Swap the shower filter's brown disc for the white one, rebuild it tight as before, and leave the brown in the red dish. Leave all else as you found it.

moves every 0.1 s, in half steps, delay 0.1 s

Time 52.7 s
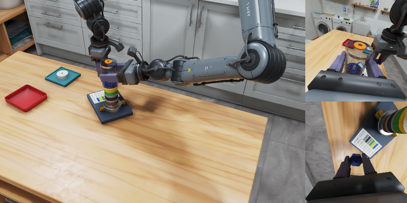C538 R448680521500600500475500403036e408564564 L457653487408526530531500595060e569601419

R483568550499524502500e504546552 L498444486500496500500
R487562531499516502500e507534525 L497464460500486500500
R495554514 L497486436502476501500
R499538502 L499514424500472503500
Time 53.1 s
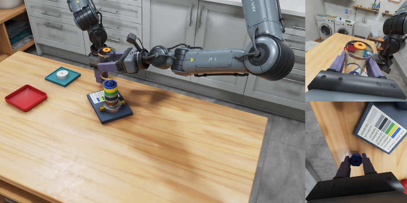C538 R445695532500600500459500409036e409575575 L456642483407526526527500596060e572596416

R501524498 L499538427499474502500
R500512500 L498566439500478500500
L498586449500480500500
L500596453500480500500
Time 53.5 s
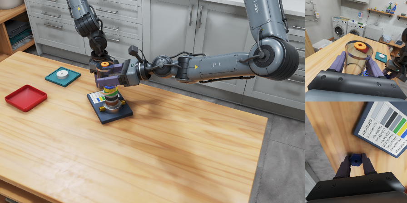C538 R444701532500600500459500409036e411579574 L456650468404526508508500600060e575598418

L500598453500482500500
L500600453500482500500
L500598456500482500500
L501586471500488497500e476536537
